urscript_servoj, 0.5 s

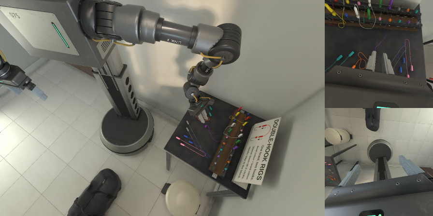R joints 115 4 -92 136 -72 17 -135, 313 -47 1188, 0 0 -100, 0 -100 0, 110. L joints -50 87 -53 109 42 -47 -51, 97 668 874, 27 51 -81, 89 -46 0, 18. Torso joints 889. Base. Camera 523 557 1689, -47 -15 -87, -25 97 -3
servoj([1.9989, 0.0703, -1.5988, 2.3774, -1.2564, 0.2933, -2.3637]) # right
rq_move(0) # right
servoj([-0.8645, 1.5148, -0.9223, 1.9013, 0.7374, -0.8228, -0.8927]) # left
rq_move(214) # left
set_torso([0.889])
set_base([0.000, 0.000, 0.0000])

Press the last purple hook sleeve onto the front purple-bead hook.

servoj([1.9984, 0.0714, -1.5993, 2.3770, -1.2564, 0.2929, -2.3652]) # right
servoj([-0.8508, 1.5196, -0.9185, 1.8700, 0.5670, -0.7067, -0.7835]) # left
set_base([0.000, 0.000, 0.0001])
